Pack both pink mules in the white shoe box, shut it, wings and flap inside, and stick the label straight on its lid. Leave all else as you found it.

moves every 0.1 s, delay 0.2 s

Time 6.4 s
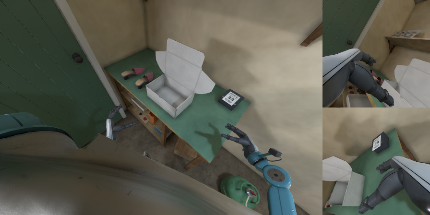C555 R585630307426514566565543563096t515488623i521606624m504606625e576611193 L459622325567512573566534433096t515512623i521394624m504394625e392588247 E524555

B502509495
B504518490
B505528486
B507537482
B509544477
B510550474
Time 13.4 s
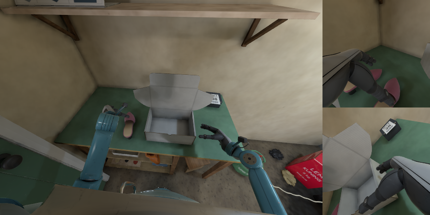C548 R559632328410514540542543580096t515488623i521606624m504606625e586613216 L440622353520581555590508456096t515512623i521394624m504394625e437617250 E506548

L480488482494476499500e514497517
L485490482495478498500e512497515
L489491484496481498500e511496513
L492493486496484498500e509496511
L495495488497488498500e506497509
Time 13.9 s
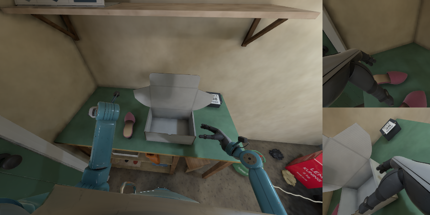C548 R559632328410514540542543580096t515488623i521606624m504606625e586613216 L428616344498586550600503499096t515512623i521394624m504394625e445616259 E506548

L497496492498491498500
L498498495499495499500
L499500498499498500500
L500500499
hold
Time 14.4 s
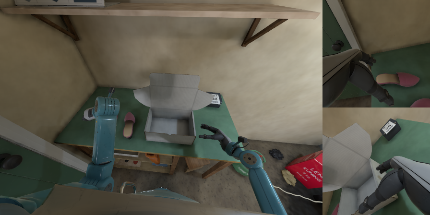C548 R559632328410514540542543580096t515488623i521606624m504606625e586613216 L426614340492588547599500516096t515512623i521394624m504394625e448614262 E506548

hold
R504494503497500500500t500501501i500499501m500498500 L506505502t500499500i500501500m500502500e496500500
R508486507494499501500t500505501i500495501m500495500 L512511505t500493501i500507501m500507500e497500499
R514474512490498502500t500504501 L520519508t500491501i500508501m500506500e500500499
R519465516486498504500t500506501i500494501m500495500 L527526511t500491502i500509501m500505500e503500500
R523459519483497504500i500496500m500495500 L532530512t500497500i500502500e503500502
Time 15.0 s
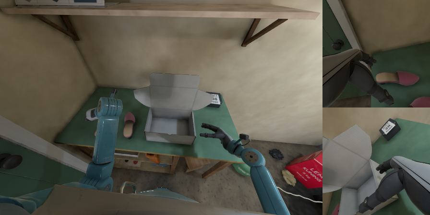C548 R560630329409515540542546578096t515489623i521605625m504605625e588612218 L427615340492588546599500517096t515511623i521395625m504395625e448614263 E506548

R524457520482497504500t500507501i500496501m500499500 L533532513t500497500i500503500m500505500e501499505
R524456521481497504500t500502500i500499500m500498500 L528533514t500499500i500500499m500501500e500498507
R524456521481497504500t500505501i500497501m500498500 L520535514t500489501i500508501m500505500e503497506
R523457520483497504500t500509501i500494501m500496500 L511536514t500499500i500501500m500502500e504498505
R521461517484497504500t500498500i500501500m500499500 L504536514t500495500i500504501
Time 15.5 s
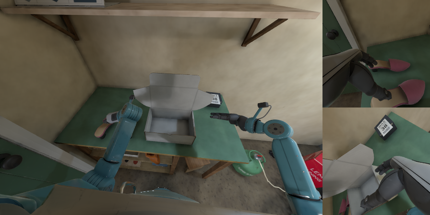C548 R570611337407518531535568564086t515497625i521597626m504599625e604605239 L442630346491588546599501517083t515502624i521405625m504403625e449614264 E506548

R516470513488498503500t500496499i500503499 L500535514t500504499i500497499m500501500
R511480509492499501500 L498532513i500498500
R505491505496499500500 L499524510501500499500e498497508
R502497502 L499516506i500499500e495498507
R500500500 L499508503t500501500
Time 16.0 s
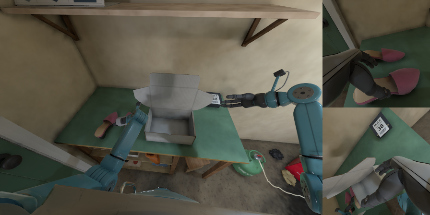C548 R581591346404520521527586543085t515497625i521597626m504597625e612591258 L446650354492588546599500517077t515499625i521407625m504405625e451612268 E506548

hold
hold
R500500500
hold
L500502501t500499500
L500505502t500492501i500504501m500503500
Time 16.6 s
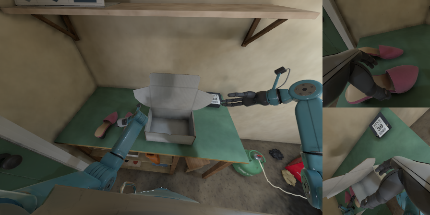C548 R581590346404520520527586542086t515496624i521598625m504597625e613590260 L446654356492588547599500517080t515501624i521406625m504406625e449612270 E506548

L500509504500501500500t500497500i500502500m500502500
L501513505t500495500i500503500
L501516506500502500500t500488500i500508500m500504500e494496509
L501517507t500501500i500499500m500501500e492496511
L499515507500501500500i500499500m500502500
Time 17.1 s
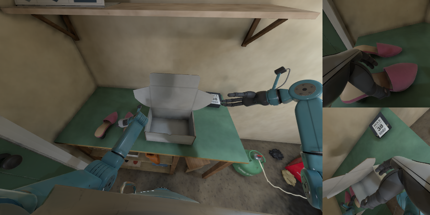C548 R581590346404520520527586542086t515496624i521598625m504597625e613590260 L446659358493588546599500516072t515495625i521409626m504408625e450611271 E506548

L500511504500501500500
L501506502
hold
hold
hold
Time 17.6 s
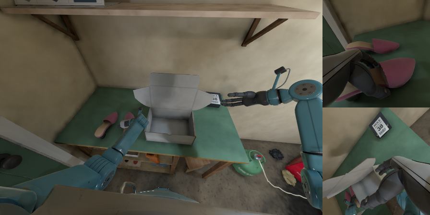C548 R581590346404520520527586542086t515496624i521598625m504597625e613590260 L446665360493588547599500514072t515496625i521409626m504410625e448610275 E506548

Lt500496500i500504500m500506500
Lt500490500i500510500m500511500
Lt500489500i500511500m500512500
Lt500490500i500511500m500512500
Lt500503500i500499500m500512500
Lm500512500
Lt500498500i500502500m500498500
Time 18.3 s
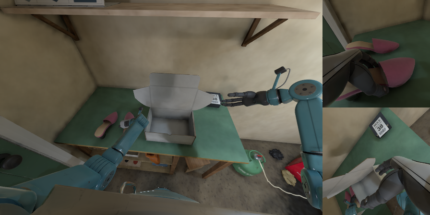C548 R581590346404520520527586542086t515496624i521598625m504597625e613590260 L446665360494588547599500514055t515490625i521417626m504422625e448610275 E506548

Lt500491499i500506499m500497499
Lt500485499i500509499m500498499
Li500508499m500501499
Lt501486499i500511499m500504499
Li499512499m500505499
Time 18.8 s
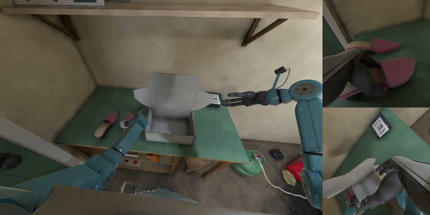C548 R581590346404520520527586542086t515496624i521598625m504597625e613590260 L446665360494588547599500514052t515489624i521418625m504426625e448610275 E506548

L500498499t501487499i499513499
L499495498
L497488494500501500500
L495481490500502500500t502486499i500510499m500501500
L493472486500504500500
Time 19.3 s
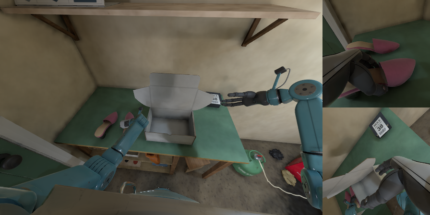C548 R581590346404520520527586542086t515496624i521598625m504597625e613590260 L446664360494588547599500514047t514487625i521420625m504430624e448610274 E506548

L492464484500507500500
L491460485500511500500
L493460489500515500500e472503485
L496462493500517501500t502487498i499513498m500505499e472500491
L499464496500518501500e475498495
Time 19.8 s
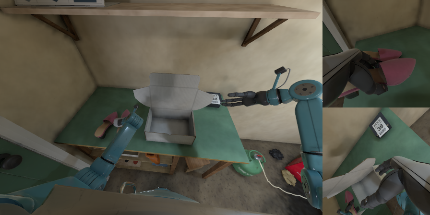C548 R581590346404520520527586543086t515496624i521598625m504597625e613590260 L443649353499588547600499503045t515485625i521421625m504430625e440614264 E506548

L504468498500518500500e479497497
L510473499500519500500e483496499
L517481500500519500500e488497500
L525489501500519500500e493498501
L530494501500518500500e496499503
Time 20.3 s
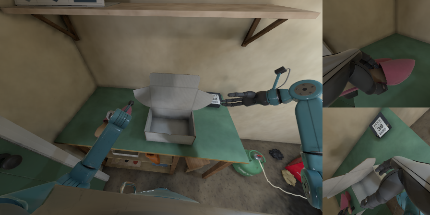C548 R581590346404520520527586543086t515496624i521598625m504597625e613590260 L444631350514588545596500471041t515484624i521423625m504433624e427613261 E506548

L532496501500518500500
L533497501500519500500
L533497502500519499500
L533497502500519499500
L533497501500519500500
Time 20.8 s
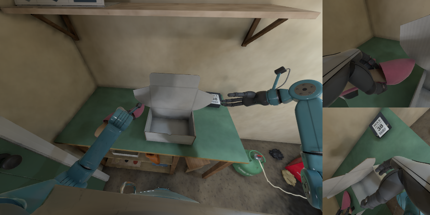C548 R581590346404520520527586542086t515496624i521598625m504597625e613590260 L458628350526588539582500443040t515483624i521424625m504433624e425612263 E506548

L534498502500519500500e499496510
L534499503500519499500e500495512
L534500504500519499500e502496513
L535502505500519500500e505496514
L535503508500518500500e507495516
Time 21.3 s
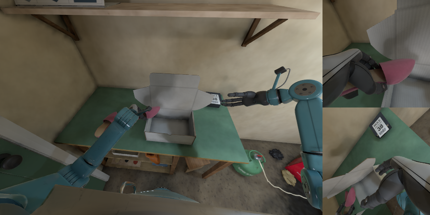C548 R581590346404520520527586543086t515496624i521598625m504597625e613590260 L476627351538588527558500419039t515483624i521424625m504433624e426611268 E506548

L535503509500518499500e508494517
L535504508500519499500t502486498i500511499m500503500e508493518
L536504508501519500500e510492519
L535504508501518500500
L534504508500517500500
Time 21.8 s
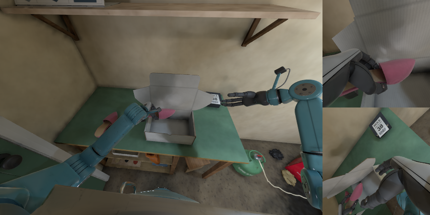C548 R581590346404520520527586542086t515496624i521598625m504597625e613590260 L497629354546588511524500403039t515483624i521425625m504433624e430608276 E506548

L528503507500515499500
L520501505500511499500
L511500503500506500500
hold
hold
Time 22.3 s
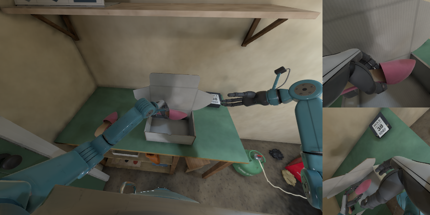C548 R581590346404520520527586542086t515496624i521598625m504597625e613590260 L513631357547588498496500400037t515482624i521425626m504435625e436604285 E506548

hold
L501506501502500499500
L503513503503500499500
L505524505505500499500
L505532506507500499500
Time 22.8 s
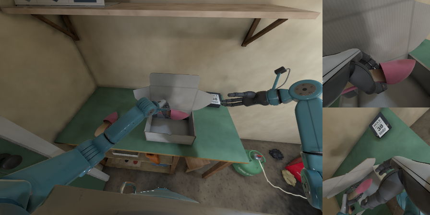C548 R581590346404520520527586542086t515496624i521598625m504597625e613590260 L514632358547588498494501400037t515482624i521425626m504435625e437603285 E506548

L505539504508500500500
L504540503507500500500
L502539502505500499500
L501535501504500499500
L500528500
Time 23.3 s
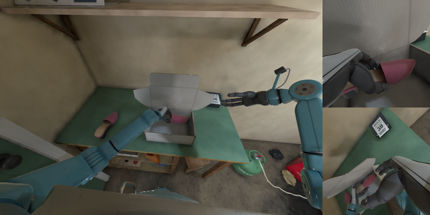C548 R581590346404520520527586542086t515496624i521598625m504597625e613590260 L517648361548588508494512401037t515482624i521425626m504435625e441607280 E506548

L501520500
L500513500
L500507500
L500503500
hold
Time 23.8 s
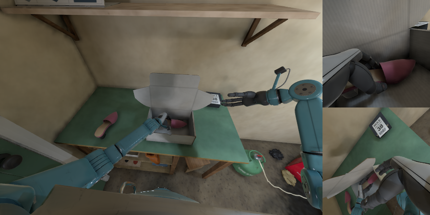C548 R581590346404520520527586542086t515496624i521598625m504597625e613590260 L517662361549587511494515401037t515482624i521425626m504435625e445608279 E506548

hold
hold
Lt501494499i500505499m500501500
Lt501500500i500501500m500501500
Lt500501500i500499500m500499500
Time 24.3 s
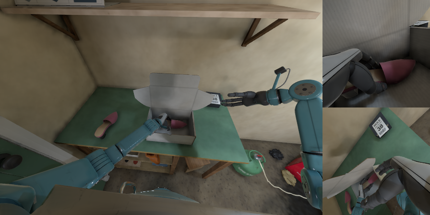C548 R581590346404520520527586542086t515496624i521598625m504597625e613590260 L517663361549587511494516401037t515482624i521425626m504435625e446608278 E506548

Lt500501500i500498500m500498500
Lt500501500i500498500m500497500
Lt500502500i500497500m500496500
Lt500508500i500492500m500489500
Lt500511500i500488499m501480500
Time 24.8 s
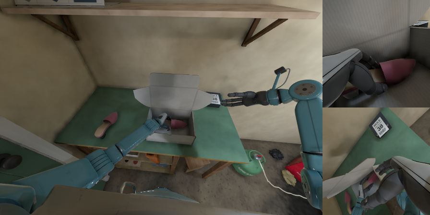C548 R581590346404520520527586542086t515496624i521598625m504597625e613590260 L517663361549587511494516401043t515485624i521422626m504433625e446608279 E506548

Lt500508500i500492499m501479499
Lt500502500i500499500m501482499
Lm501492499
Lm500502501
L499498499t500499500m500506501
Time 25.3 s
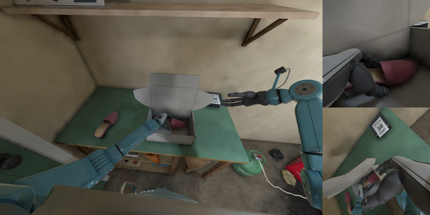C548 R581590346404520520527586542086t515496624i521598625m504597625e613590260 L517663361549587511494516401068t515494624i521413625m504408624e446608279 E506548

L497492498m499507501e492500500
L494483497e485500499
L491472494e480501498
L487463492498500500500
L484455490496500500500
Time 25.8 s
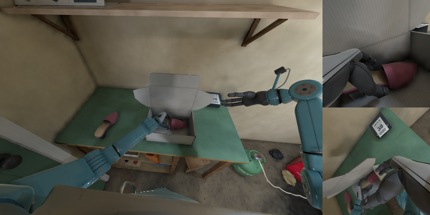C548 R581590346404520520527586543086t515496624i521598625m504597625e613590260 L516659361549587511494516401063t515493624i521414626m504414625e443608278 E506548

L479454490495499501500
L474458491495496500500
L468468493496491500500
L462479495497487500500e479500489
L457487496498483499500e480502485
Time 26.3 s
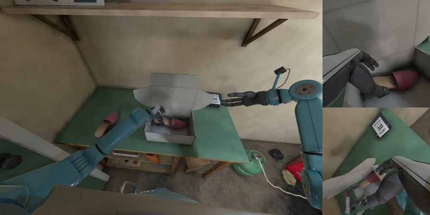C548 R581590346404520520527586543086t515496624i521598625m504597625e613590260 L504636355548587507498509400063t515493624i521414626m504414625e429607277 E506548

L454491497499481499500
L454494498499480500500
L454494499498479500500
L454494499499479499500
L454494498499480499500
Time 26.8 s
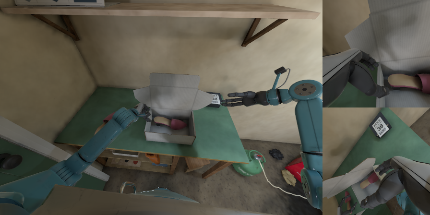C548 R581590346404520520527586542086t515496624i521598625m504597625e613590260 L484630354545587518526507404063t515493624i521414626m504414625e420608269 E506548

L454495498499480500500e490500488
L454496498499480500500e491499490
L454499497499479500500e493500488
L454502496499479500500e495501488
L455505496499480500500e495501488
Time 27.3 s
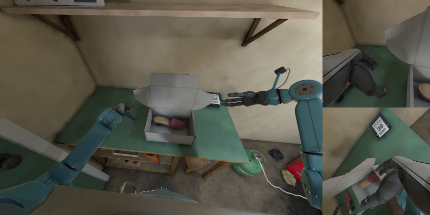C548 R581590346404520520527586543086t515496624i521598625m504597625e613590260 L457627353536587533562504422063t515493624i521414626m504414625e415609261 E506548

L455507495499480499500e496501489
L454507495499480499500
L455507495499480500500
L455507495499480500500
L455508495498480500500e499499497
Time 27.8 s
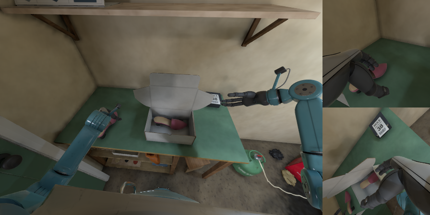C548 R581590346404520520527586542086t515496624i521598625m504597625e613590260 L432629351524587543586501449063t515493624i521414626m504414625e412609255 E506548

L457509497498481500500e499499500
L461512499499482500500e500500502
L470519503500486500500
L481528508500491500500
L492534512500495500500
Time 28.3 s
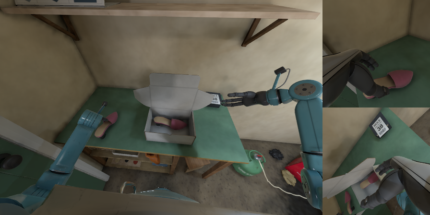C548 R581590346404520520527586542086t515496624i521598625m504597625e613590260 L410635350509588546598500481063t515493624i521414626m504414625e412609253 E506548

L499537515
L502533514
L502525510
L501515505
L501506502
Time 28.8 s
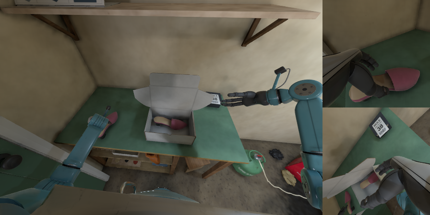C548 R581590346404520520527586542086t515496624i521598625m504597625e613590260 L407652356506588547599500487063t515493624i521414626m504414625e417611258 E506548

hold
hold
hold
L500503501t500504500i500496500m500495500
L500506502e499498504
L501511504e501498506
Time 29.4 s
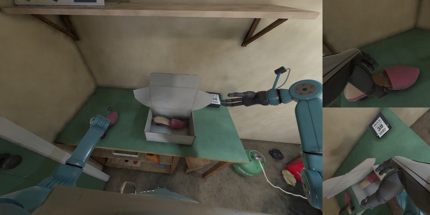C548 R581590346404520520527586543086t515496624i521598625m504597625e613590260 L407654357506588547599500487063t515493624i521414626m504414625e418611259 E506548

L500515506e504499507
L501518507e506501508
L501517507e506500509
L501514505e504500507
L501509503
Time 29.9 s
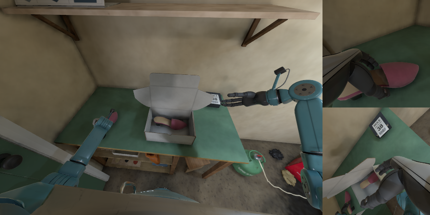C548 R581591346404520520527586542086t515496624i521598625m504597625e613590260 L407662360506588547599500487071t515496624i521410626m504410625e420611262 E506548

hold
L500501500
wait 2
Lt500495500i500504500m500506500
Lt500489500i500510500m500511500
Lt500488500i500499500m500512500
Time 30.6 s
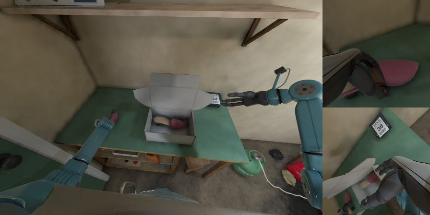C548 R581590346404520520527586543086t515496624i521598625m504597625e613590260 L407665361506588547599500487071t515496624i521410626m504410625e421611264 E506548

Lt500489500m500512500
Lt500502500m500512500
Lt501500500i499502500m500500499
Lt501495499i499507500m501499499
Lt501488499i499510500m501499499
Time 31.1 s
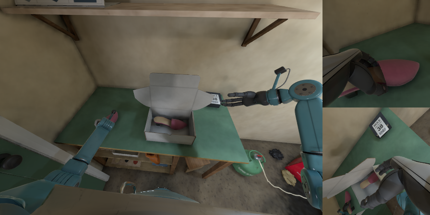C548 R581590346404520520527586542086t515496624i521598625m504597625e613590260 L407665361506588547599500487055t515487625i522410626m504423626e421611264 E506548

Lt500487498i500509499m501503499
Lt500488499i500510499m500505499
L500497500t501488499i500511499m500505499
L500493499t501488499m500505500
L500485497500501500500t502487499i500511500
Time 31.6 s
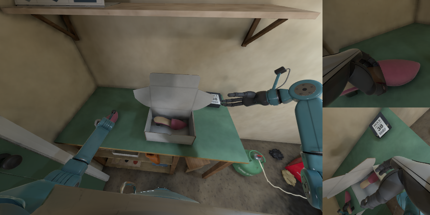C548 R581590346404520520527586542086t515496624i521598625m504597625e613590260 L407665361506588547599500487051t515485624i521414625m504425625e421611264 E506548

L502475495500503500500m500504500
L506465493500507500500t502487498
L512459492500511500500
L520459493500515500500e482495489
L529463493500517500500e484495492
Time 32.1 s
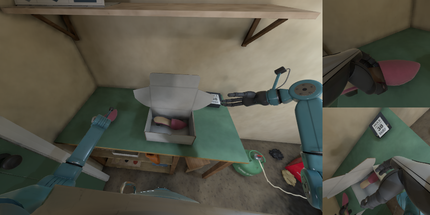C548 R581590346404520520527586542086t515496624i521598625m504597625e613590260 L409653359510588546598500480046t515484624i522416626m504428625e418611260 E506548

R499500501499501501500 L538469494500518500500e490496496
R498500503496501501500 L545474495500519500500e496498500
R497500505493502502500 L548477496500519500500t502488498i499512499m500504499e500499504
R495501508489504503500 L549479496500518500500e502500507
R493501510486506504500 L548481497500518500500
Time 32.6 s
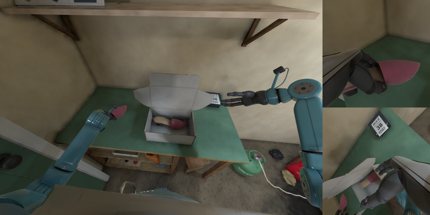C548 R581590347404520520526588539086t515496624i521598625m504597625e612590261 L428636355523588541587500451044t515482624i522417626m504428625e411609256 E506548

R492500511484506504500 L545484498500519500500
R492499512484506505500 L543488499500519499500
R492500512484506505500 L540493499500519499500
R492500512484506504500 L539496500500519500500
R492500512484506504500 L538496500500519500500e501496513
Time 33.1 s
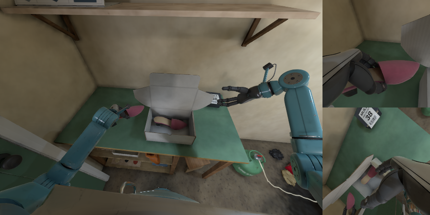C548 R577590353405518525521597512086t515496624i521598625m504597625e609586269 L453628353535588532566500425042t516482624i521419626m504430625e413609260 E506548

R492500512484506505500 L539497500500519499500
R492500511484506505500e494484517 L541499499500519499500t501487498m500503499
R492500511484507504500e496482517 L546501498500518500500
R493500512484507504500 L550502497500518500500
R493500512484506505500 L552504496500517500500
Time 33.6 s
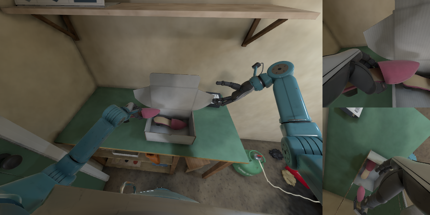C548 R573591359406517529513598484086t515496624i521598625m504597625e605579280 L472627353543588519540500408041t516481624i521420626m504430624e416608267 E506548

R492500512484506505500 L553505496500517500500
R492500512484506504500 L553505496500517499500
R493500511485506504500 L550504496500516499500
R494499509487505503500 L542504496500513500500
R495500506491503502500 L530503497500510500500t501488498i500510499m501503500
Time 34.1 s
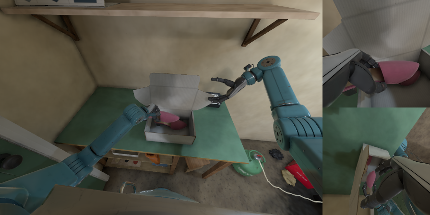C548 R569591366408519535500588452086t515496624i521598625m504597625e599570290 L502630350547588503506500400039t515480624i521420626m504431624e427608275 E506548

R497500504495502501500 L517501499500506500500e506497508
L507499500
hold
R500499500500500500500
hold
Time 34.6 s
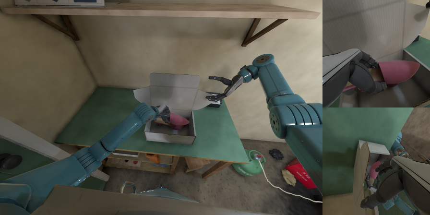C548 R567591368409521537495582443086t515496624i521598625m504597625e594562295 L513631349546588497494500400039t515480624i522420626m504431625e434606280 E506548

hold
R497500501 L501506498499500500500
R494500503 L502513495497500500500
R490500504 L503523492495500500500
R487500505 L504532491494500500500
